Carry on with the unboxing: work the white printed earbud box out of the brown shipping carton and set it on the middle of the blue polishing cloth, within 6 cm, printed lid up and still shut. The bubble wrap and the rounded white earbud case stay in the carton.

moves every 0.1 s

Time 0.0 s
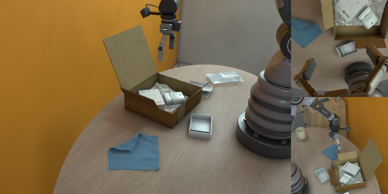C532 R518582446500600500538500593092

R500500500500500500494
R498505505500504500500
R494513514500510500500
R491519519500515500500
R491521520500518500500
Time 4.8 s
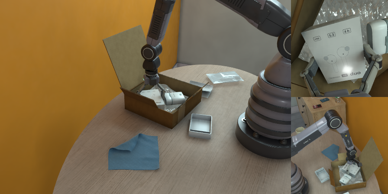C532 R506637469500600500598500519079

hold
hold
R500492500
R500483500
R500475500
R500467500
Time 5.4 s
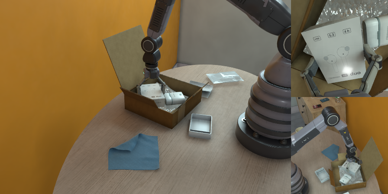C532 R506628469500600500598500519079

R500458499
R499452496
R497454485
R494462471500500500500
R492477458
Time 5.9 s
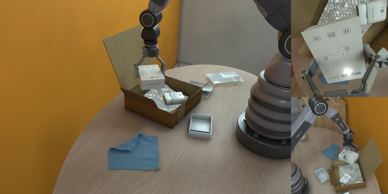C532 R505606460500600500598500519079

R491490450
R490497446
R490500446
R490501446
R490502446
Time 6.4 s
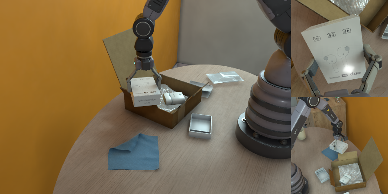C532 R500604430500600500598500519079

R490506447
R491513449
R492524457
R494534466
R496540478
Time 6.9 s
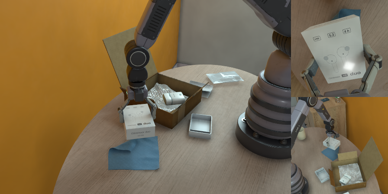C532 R496617407500600500598500519079

R498540489
R499536495
R500532498
R500526500
R500521501
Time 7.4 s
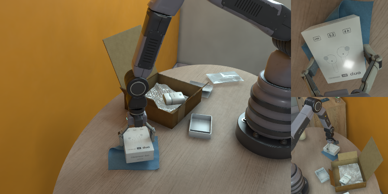C532 R495635405500600500598500519079

R500515501
R500510500
hold
hold
R500501500
hold
hold
R500500500
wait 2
